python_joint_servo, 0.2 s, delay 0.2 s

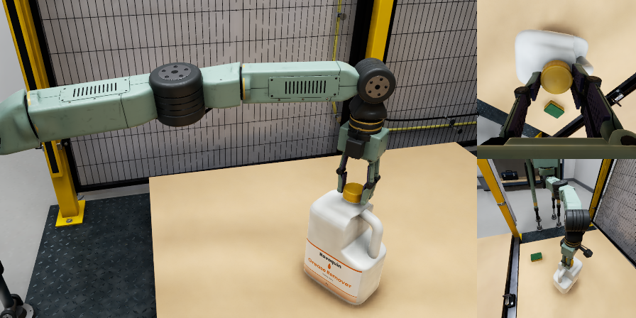R joints -8 95 96 23 82 92 -54, 943 -45 442, 1 0 -100, 63 -78 0, 46. Torso joints 221. Camera 533 -704 953, 19 84 -51, 97 -23 0
arm.servo_j([-0.139, 1.659, 1.682, 0.405, 1.436, 1.604, -0.946])
arm.gripper.move(0.046)
torso.move(0.221)

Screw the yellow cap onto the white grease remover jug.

arm.servo_j([-0.153, 1.639, 1.669, 0.426, 1.453, 1.585, 0.035])
arm.gripper.move(0.031)
